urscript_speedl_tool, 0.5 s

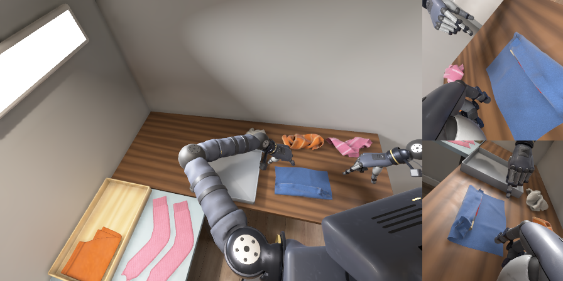R 518 871 422, -15 98 -16, -92 -8 39, 67, tips 16 -8 124, 16 102 125, 6 44 74, -10 41 66, -21 39 59. L 219 893 528, 6 98 19, -98 2 20, 66, tips 15 9 124, 15 -102 125, 6 -43 75, -10 -40 66, -22 -39 60. Base. Camera 972, -11 78 61, 99 14 0

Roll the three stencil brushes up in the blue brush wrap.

speedl(in_tool([-0.025, 0.067, 0.010, 0.05, 0.01, -0.08]), a=5) # right
rq_move(99) # right
set_thumb([-0.002, 0.005, 0.000]) # right
set_index([0.000, -0.013, 0.001]) # right
set_middle([0.000, -0.002, 0.000]) # right
set_ring([0.000, 0.000, 0.001]) # right
set_little([0.000, -0.001, 0.000]) # right
speedl(in_tool([-0.009, -0.012, 0.014, 0.00, 0.23, 0.00]), a=5) # left
rq_move(107) # left
set_thumb([0.000, -0.009, 0.001]) # left
set_index([0.000, 0.009, 0.001]) # left
set_middle([0.000, 0.000, 0.000]) # left
set_ring([0.000, 0.000, 0.000]) # left
set_little([0.000, 0.000, 0.000]) # left
set_base([0.000, 0.000, 0.000])
